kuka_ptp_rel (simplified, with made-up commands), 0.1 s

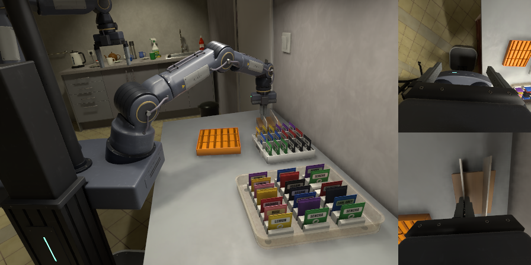R joints 41 61 -1 36 -15 70 -42, 515 -623 52, 0 0 -100, 7 -100 0, 2. L joints -42 23 1 84 -15 87 46, 378 -1 381, 0 0 -100, 0 -100 0, 110. Torso joints 565. Base. Camera -605 -508 500, 89 17 -41, 13 -99 -11

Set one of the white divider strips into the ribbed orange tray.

R: PTP_REL {A1 -0.41, A2 -1.67, A3 -0.04, A4 0.48, A5 0.03, A6 1.25, A7 0.04}
R: GRIP(0.3)
